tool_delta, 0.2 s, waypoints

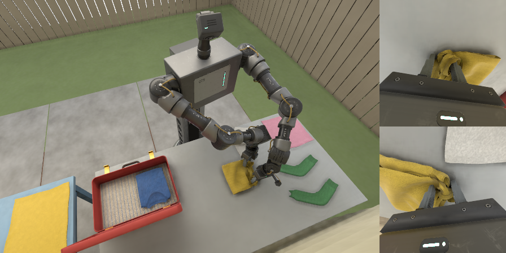R 331 1126 494, -3 97 -25, 74 20 65, 39. L 367 1126 381, -21 97 -8, -92 -23 -32, 38. Base. Camera 1146, -2 82 57, 100 3 0

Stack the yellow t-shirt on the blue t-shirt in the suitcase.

R500496502500500500497 L500503502500500500496 B500500500
